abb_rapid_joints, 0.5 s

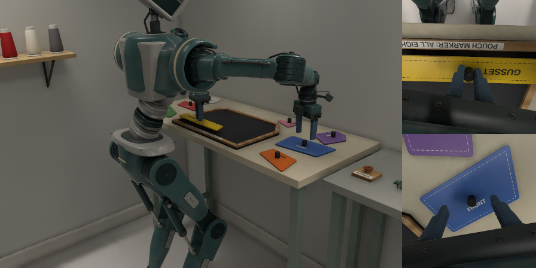R joints 98 73 -114 103 -91 73 -135, 418 -394 56, 0 1 -100, -26 -96 0, 75. L joints 96 21 -114 133 -101 70 101, 254 55 55, 0 0 -100, 22 98 0, 17. Torso joints 390. Base. Camera -720 -1245 575, 56 75 -35, 79 -61 -4
T_ROB_R: MoveAbsJ [98.0,72.9,-114.4,102.9,-91.2,72.9,-135.0], vmax, fine, tool0;
T_ROB_R: g_MoveTo 75.0;
T_ROB_L: MoveAbsJ [96.5,20.6,-114.2,133.0,-100.7,69.9,100.6], vmax, fine, tool0;
T_ROB_L: g_MoveTo 17.1;
Set_torso [389.5];
Set_base [0.0,0.0,0.0];

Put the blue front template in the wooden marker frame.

T_ROB_R: MoveAbsJ [97.5,73.0,-114.6,103.0,-91.6,72.4,-134.9], vmax, fine, tool0;
T_ROB_L: MoveAbsJ [95.6,20.3,-114.9,132.9,-102.0,69.7,101.5], vmax, fine, tool0;
T_ROB_L: g_MoveTo 10.5;
Set_base [-0.2,0.0,0.0];
